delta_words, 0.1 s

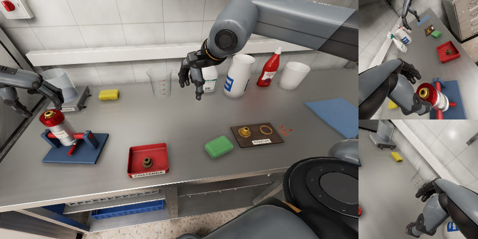R 40 279 410, 0 100 -1, -48 1 88, 67, tips 17 5 124, 27 88 125, 6 88 124, -16 89 121. L -404 292 330, 0 100 0, -89 0 -46, 58, tips 21 -8 124, 27 -84 125, 6 -83 125, -14 -43 57. Base. Head -24 46. Camera 512, 0 72 69, 100 0 0

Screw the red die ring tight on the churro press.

R near 1 open 1t500500499i500500500r500500500 L left 7 up 26 near 27 tipnear 1 ccw 11 tipleft 1 open 23t497512500i501486500m500485500r500503507 E501500
